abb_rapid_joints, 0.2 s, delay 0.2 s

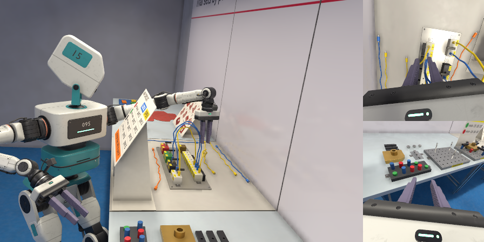R joints 113 86 -119 117 -122 26 35, 577 -358 118, 85 23 -47, 26 -96 0, 44. L joints 119 44 -104 43 -78 104 -26, 564 457 221, 8 -4 -100, -44 -90 0, 26. Torso joints 293. Base. Camera 1382 -992 752, -54 80 -25, 80 58 11
T_ROB_R: MoveAbsJ [112.7,86.3,-118.9,116.6,-122.4,25.8,35.3], vmax, fine, tool0;
T_ROB_R: g_MoveTo 43.6;
T_ROB_L: MoveAbsJ [118.8,43.7,-104.1,43.4,-77.8,104.3,-26.4], vmax, fine, tool0;
T_ROB_L: g_MoveTo 25.6;
Set_torso [292.6];
Set_base [0.0,0.0,0.0];

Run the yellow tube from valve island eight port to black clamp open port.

T_ROB_R: MoveAbsJ [112.6,86.3,-118.9,116.5,-122.5,25.8,35.4], vmax, fine, tool0;
T_ROB_L: MoveAbsJ [121.6,53.7,-103.2,52.7,-80.1,97.2,-11.3], vmax, fine, tool0;
T_ROB_L: g_MoveTo 31.6;
Set_base [-0.1,0.1,0.0];
